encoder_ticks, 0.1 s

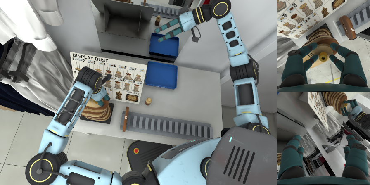R joints 85 33 -47 75 101 -84 -73, 585 -84 475, 23 74 -64, -52 65 56, 112, tips 19 -66 131, 19 66 131, -19 66 131, -19 -66 131. L joints 93 60 -85 106 94 -98 75, 462 261 272, 0 0 -100, -88 -47 0, 32, tips 18 24 131, 19 -24 131, -19 -23 130, -19 24 131. Torso joints 731. Base. Camera 203 226 1006, 28 -20 -94, -35 -93 9
3017,2420,1516,2905,3195,1090,1222,112,19,-66,131,19,66,131,-19,66,131,-19,-66,131,3112,2731,1085,3257,3116,937,2896,32,18,24,131,19,-24,131,-19,-23,130,-19,24,131,731,0,0,2048

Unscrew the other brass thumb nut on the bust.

3017,2419,1516,2905,3195,1090,1222,112,19,-66,131,19,66,131,-19,66,131,-19,-66,131,3106,2751,1093,3296,3118,936,2455,31,18,24,131,19,-24,131,-19,-24,131,-19,24,131,731,0,0,2048
